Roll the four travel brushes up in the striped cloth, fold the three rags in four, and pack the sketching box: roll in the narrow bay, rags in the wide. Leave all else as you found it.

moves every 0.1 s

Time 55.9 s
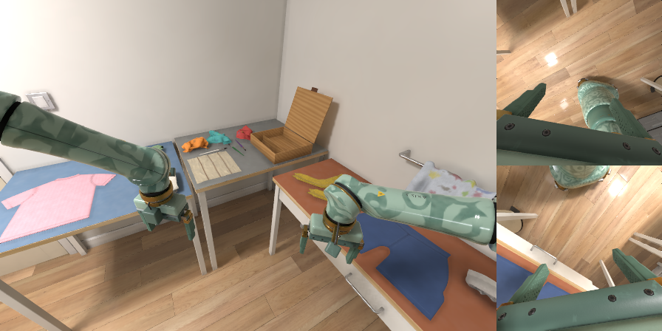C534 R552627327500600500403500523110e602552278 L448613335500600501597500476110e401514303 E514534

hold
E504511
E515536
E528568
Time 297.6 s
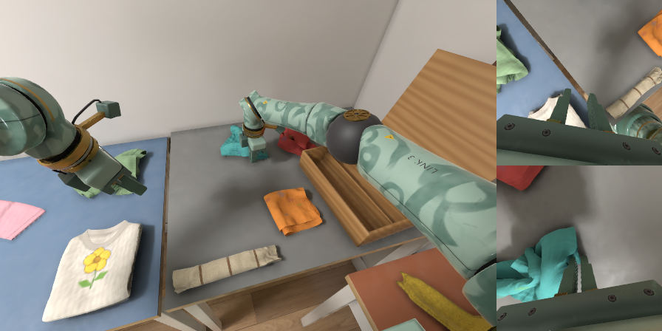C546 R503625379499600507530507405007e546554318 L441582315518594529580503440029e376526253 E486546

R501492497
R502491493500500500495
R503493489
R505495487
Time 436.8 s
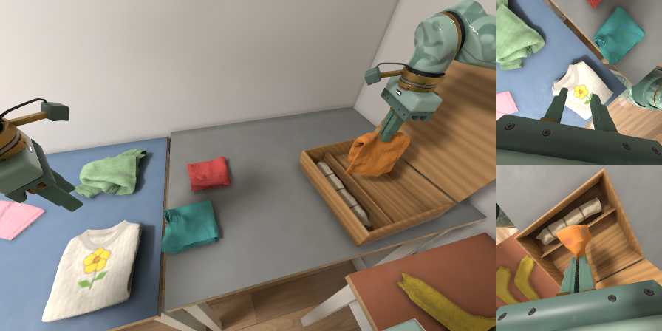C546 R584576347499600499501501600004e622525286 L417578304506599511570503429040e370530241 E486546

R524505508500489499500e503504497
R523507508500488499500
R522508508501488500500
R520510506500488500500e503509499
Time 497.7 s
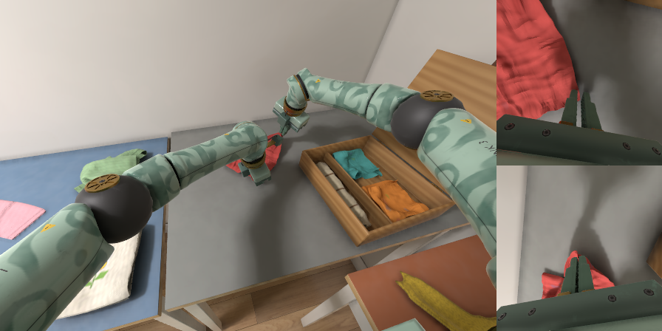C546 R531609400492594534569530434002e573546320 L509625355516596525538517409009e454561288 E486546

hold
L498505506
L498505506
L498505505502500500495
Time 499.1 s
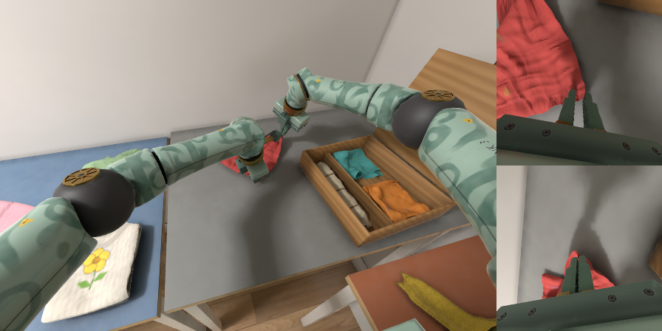C546 R531609399492594534569530434002e573546319 L507619354518595527538519410014e446558288 E486546

R499487496498503500500 L489477489497505490500
R499479494495506501500 L488478489497505489506
R497466489494508501500 L487479489496506488500e465497497
R497456485495508501500 L486479488497506488505e466498495
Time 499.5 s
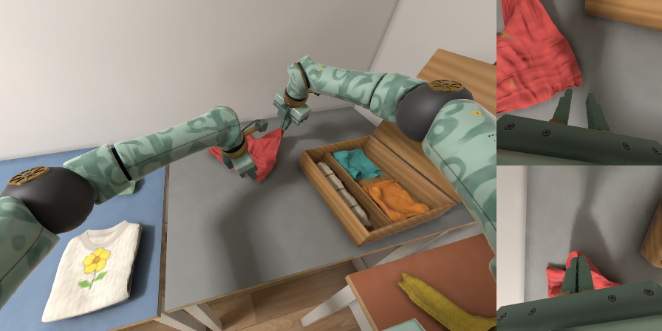C546 R531601397493595529563527428002e573541319 L502610350534592521534509406025e431557288 E486546

R497450482495508501500 L486479487498504488500
R496450480494508501500 L485479485500503488505
R495452478494508501500 L484479484501503488500
R495455476494508500500 L483480484501503489505
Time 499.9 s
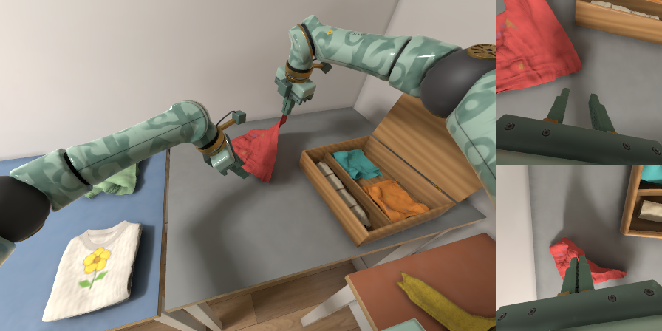C546 R529581389494597523554523419002e576529318 L496601344550585519530504405035e416558284 E486546

R495455473495507500500 L483481484501503489500
R494454470495508500500 L484481484501503488505
R493455468494508500500 L486484486501502488500
R492456466494508500500 L489486488501502489500
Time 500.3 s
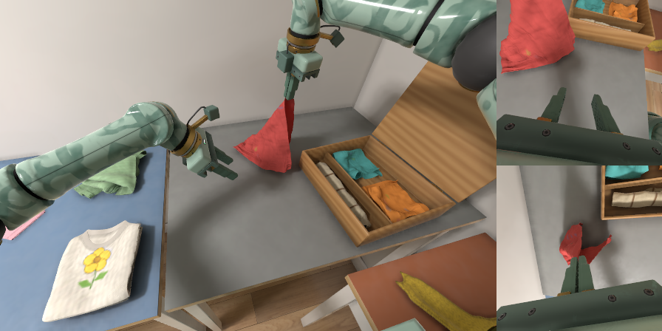C546 R527562377497599517545517412002e577518315 L489594338564575519527501404045e403562277 E486546

R493459467494507500500 L491489490501502491500
R495462468495507500500 L493490492501501493503
R495466468495507500500 L494491492501500494500
R495469469495505500500 L493491493501500495500
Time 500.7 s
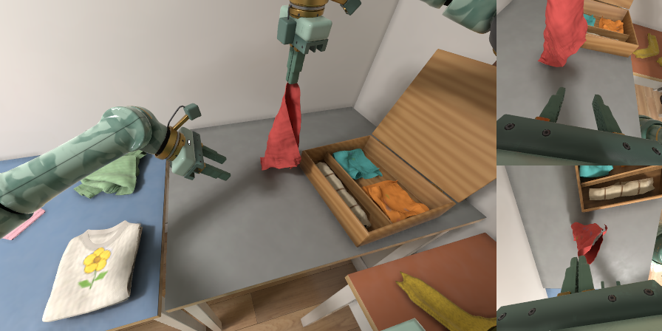C546 R525547364498599510536510407002e578508311 L486589334572567519525500403048e397564272 E486546

R496471470496504500500 L494492493502500495500
R496472471496504499500 L495493494502500495500
R497474470496505499500 L495494495501500495500
R497476471496504499500 L496495495501500495504
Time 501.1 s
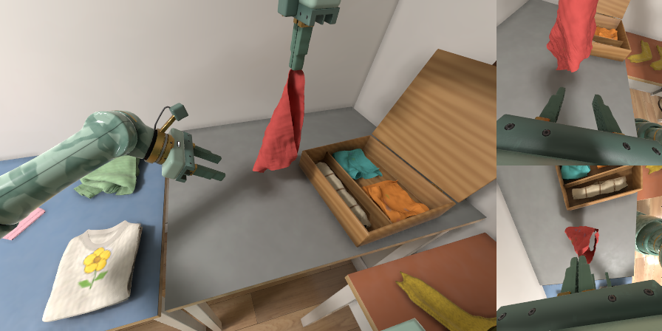C546 R523535352499600505530505405002e579501307 L483587332576561520525500403048e393566268 E486546

R498479471496504499500 L497496497501500495500
R498482473496504499500 L499498498501500495500
R499489483
R500496494499501500500
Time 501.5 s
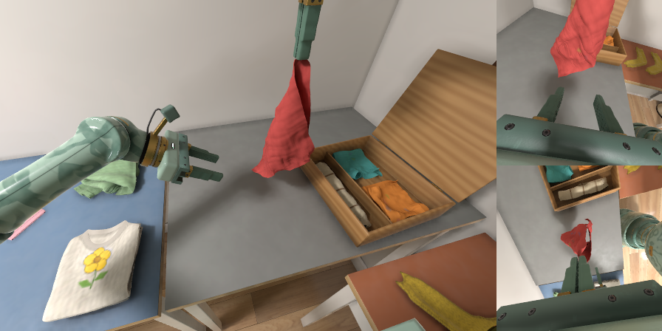C546 R522528342501600501525501403002e580497304 L482586331580556521526500403052e392569266 E486546

R500500499
L500500499
hold
hold
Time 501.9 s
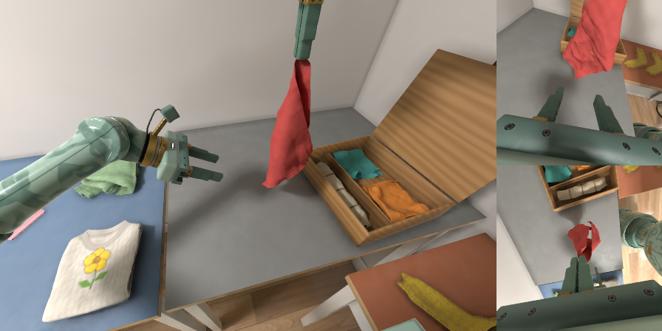C546 R522528341501600500525500403002e580496304 L482586331580556521526500403052e392569266 E486546

hold
hold
hold
hold
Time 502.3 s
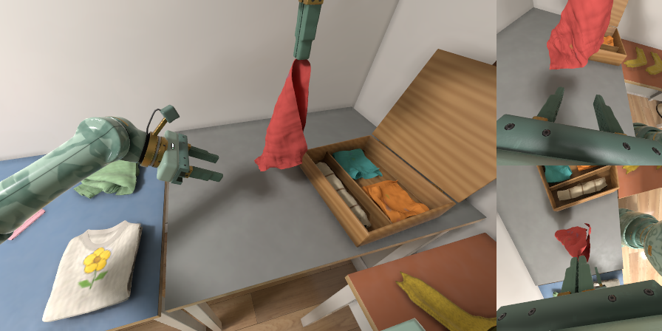C546 R522528341500600500525500403002e580497304 L482586331580556521526500403052e392569266 E486546

hold
hold
hold
hold
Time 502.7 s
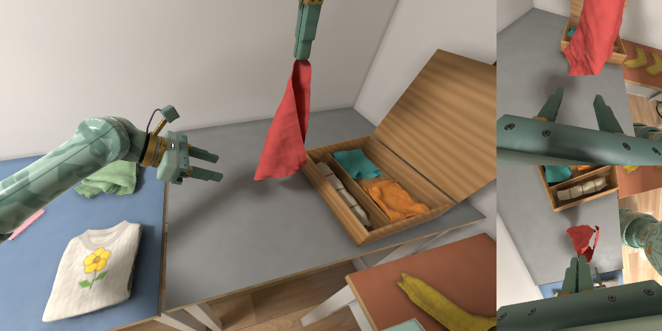C546 R522528342500600500525500403002e580497304 L482586331580556521526500403052e392569266 E486546

hold
hold
hold
hold
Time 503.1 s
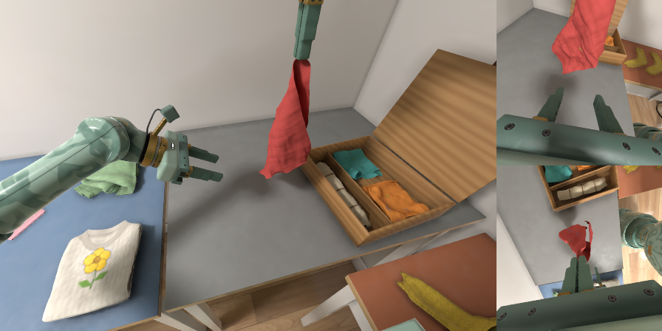C546 R522528342500600500525500403002e580497304 L482586331580556521526500403052e392569266 E486546

hold
hold
hold
hold
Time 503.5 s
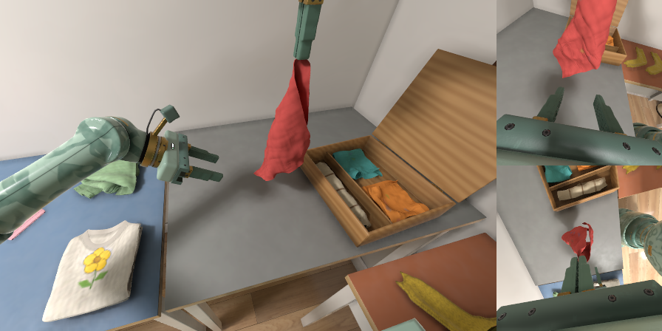C546 R522528342500600500525500403002e580497304 L482586331580556521526500403052e392569266 E486546

hold
hold
hold
hold
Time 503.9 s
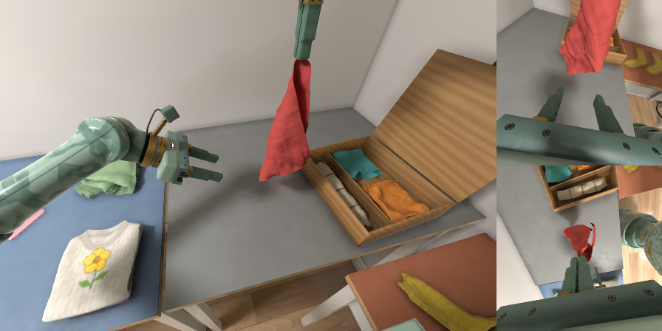C546 R522528342500600500525500403002e580497304 L482586331580556521526500403052e392569266 E486546

hold
hold
hold
hold
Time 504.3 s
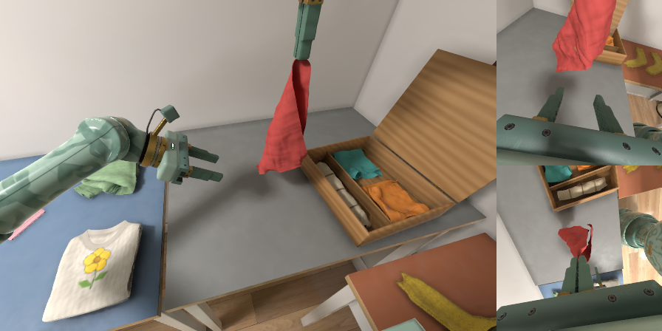C546 R522528342500600500525500403002e580497304 L482586331580556521526500403052e392569266 E486546

hold
hold
hold
hold
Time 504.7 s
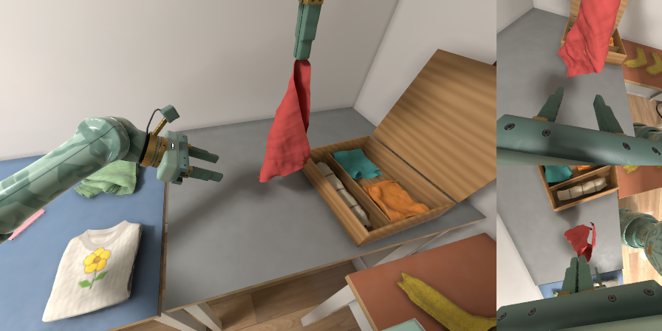C546 R522528342500600500525500403002e580497304 L482586331580556521526500403052e392569266 E486546

hold
hold
hold
hold
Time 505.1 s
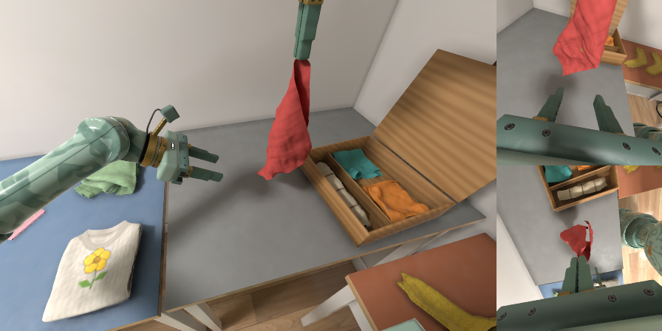C546 R522528342500600500525500403002e580497304 L482586331580556521526500403052e392569266 E486546

hold
hold
hold
hold
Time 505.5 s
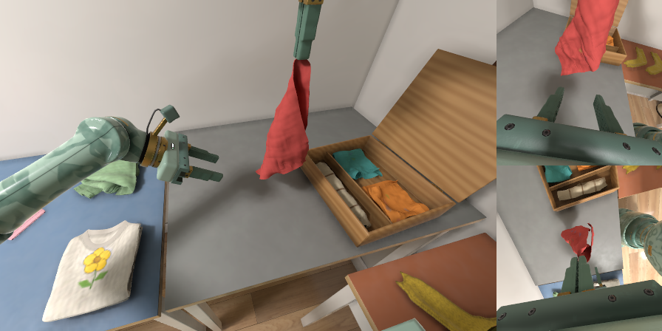C546 R522528342500600500525500403002e580497304 L482586331580556521526500403052e392569266 E486546

hold
hold
hold
hold
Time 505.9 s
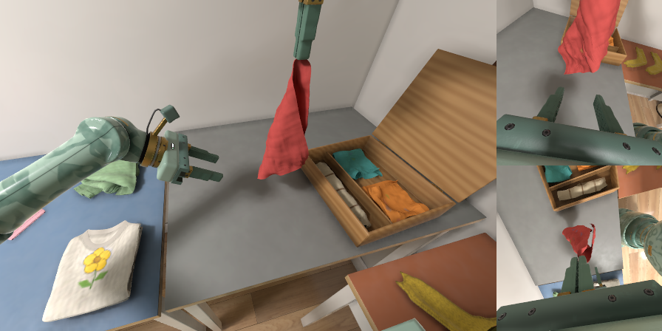C546 R522528342500600500525500403002e580497304 L482586331580556521526500403052e392569266 E486546

hold
hold
hold
hold
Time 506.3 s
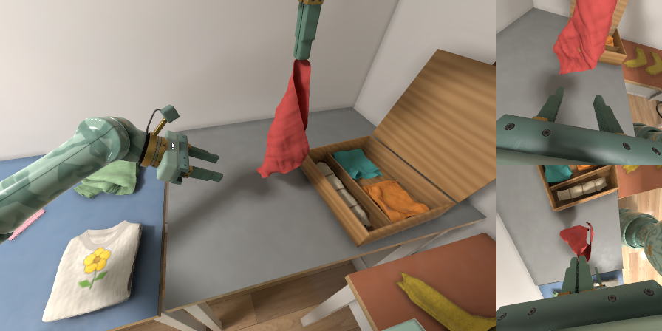C546 R522528342500600500525500403002e580497304 L482586331580556521526500403052e392569266 E486546

hold
hold
hold
hold
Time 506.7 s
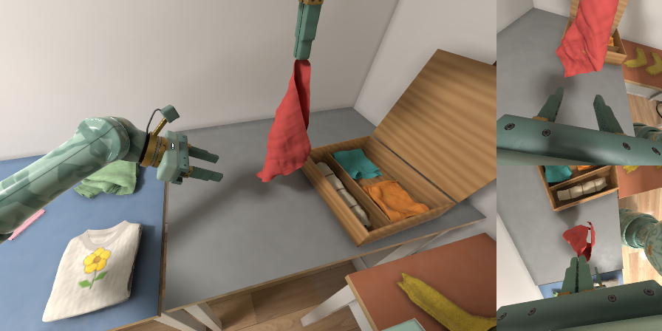C546 R522528342500600500525500403002e580497304 L482586331580556521526500403052e392569266 E486546

hold
hold
hold
hold
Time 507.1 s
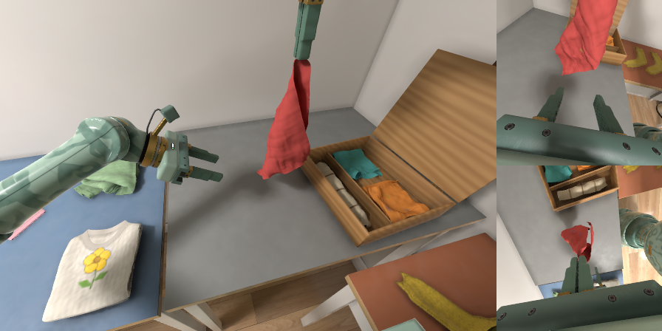C546 R522528342500600500525500403002e580497304 L482586331580556521526500403052e392569266 E486546

hold
hold
hold
hold
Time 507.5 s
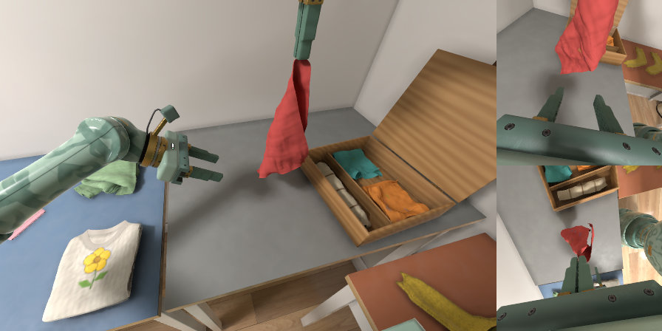C546 R522528342500600500525500403002e580497304 L482586331580556521526500403052e392569266 E486546

hold
hold
hold
hold
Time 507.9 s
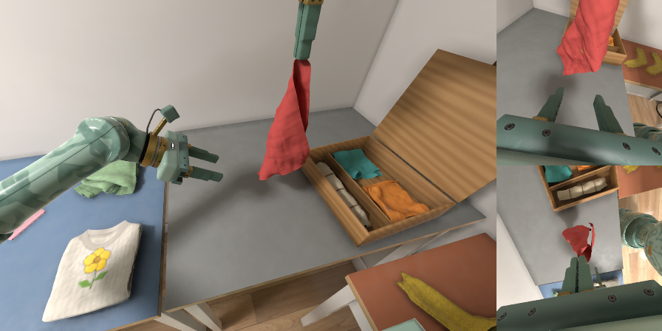C546 R522528342500600500525500403002e580497304 L482586331580556521526500403052e392569266 E486546

hold
hold
hold
hold
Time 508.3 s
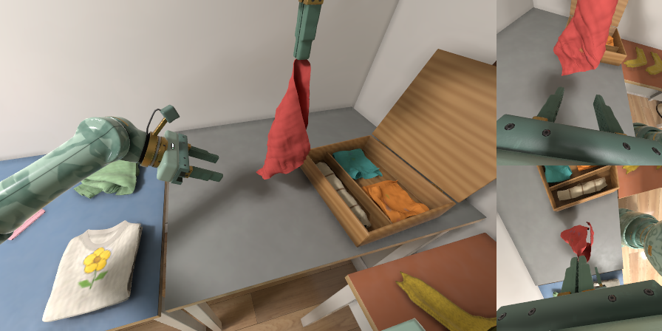C546 R522528342500600500525500403002e580497304 L482586331580556521526500403052e392569266 E486546

hold
R490500502501500501500 L492498488499500503500
R480500506502500502500 L485497477498500507496
R474499507502500503500 L480497473498500509500
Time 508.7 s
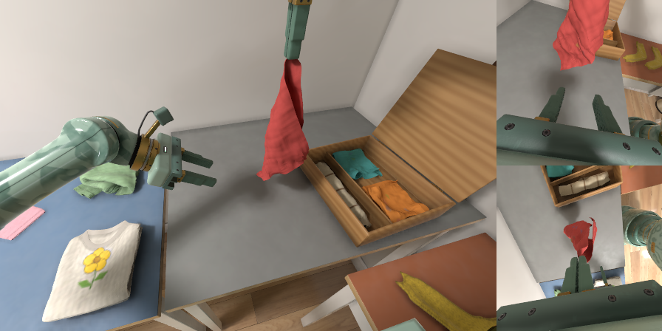C546 R517528343499600502525502403002e577497305 L478585325576561520526500403048e388566263 E486546

R474499507503500503500 L481498473498501509500
R475500507503500503500 L483498474497501509500
R475500507503500503500 L484498475497500510497
R475500506503500503500 L485498476497500510500
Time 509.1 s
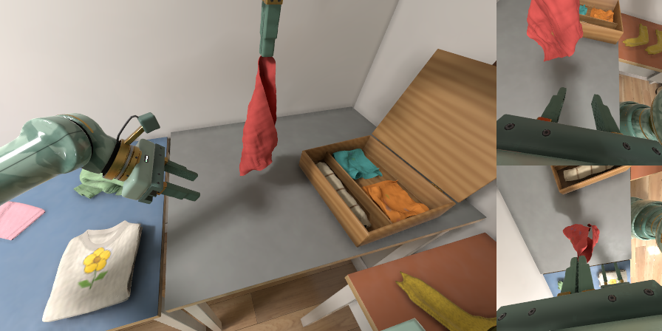C546 R506529346495600505525507403002e568498307 L471585315567572518526500403045e381560258 E486546

R476501506503501503500 L487499478497501509500
R475501507503500503500 L488499480498501508500
R473501507502500502500 L488500480498500508497
R471501507502500502500 L488500480498500508500
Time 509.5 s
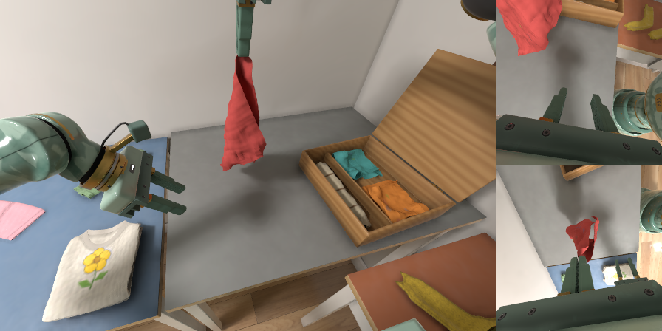C546 R495529349492599508525510404002e560499309 L466585307558580516526501403042e378555255 E486546

R470501508503500502500 L488500480498500507500
R470502508503500502500 L490500481498501507500
R471502507503500503500 L490500482498501507497
R475502506 L491500483498500507500
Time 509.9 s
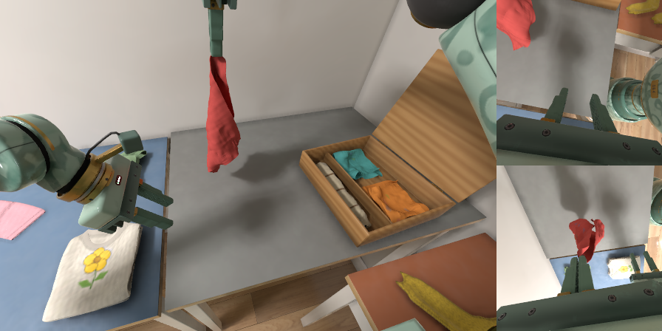C546 R483530353489599512524514404002e548500309 L461585299550585514525501403039e375551252 E486546

R479503506502500502500 L491501484498500507500
R484504504503500502500 L493501486498500507500
R490506502503501503500 L493501489498500507497
R497512500501500501500 L495501491498500507500
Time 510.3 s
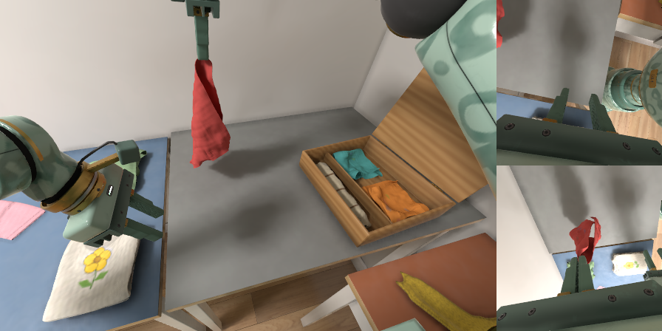C546 R477533354486598515523518404002e542502309 L458585294541590511526501403036e374547251 E486546

R502521499499500500500 L497500493498500508500
R505530498498500499500 L498501495498500507500
R508534497498500498500 L499501496499500507500
R512535495498499498500 L499502497500500506500
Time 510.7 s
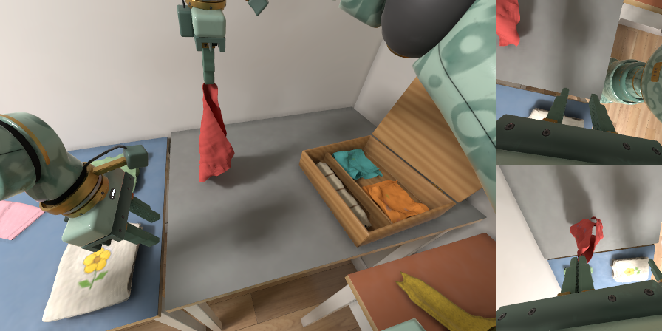C546 R479545353488599513524515404002e547508312 L457586292532594510526502403036e375544254 E486546

R515532492498498498500 L499501497500500506497
R521531490498498498500 L499501498500500506500
R526531488499498498500 L500502498500500507500
R529532487499498498500 L500503498500500507500
